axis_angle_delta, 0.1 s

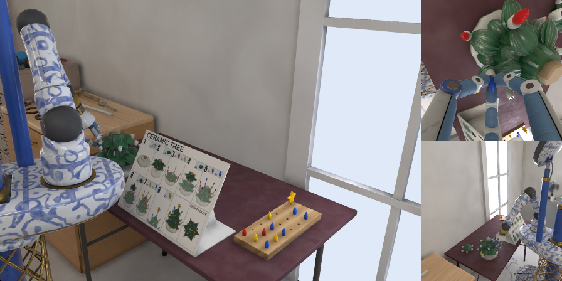R 201 416 901, 42 8 -90, 90 -17 40, 10, tips 0 -12 146, 11 7 147, -12 7 146. Base. Camera 25 -1152 1514, 37 85 -37, 92 -40 1

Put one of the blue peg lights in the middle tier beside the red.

position: -0.1 0.0 0.1; gripper: 1.2; thumb: 0.0 -0.2 0.0; index: 0.1 0.0 0.0; middle: -0.1 0.0 0.0
base: 0.0 0.0 0.0
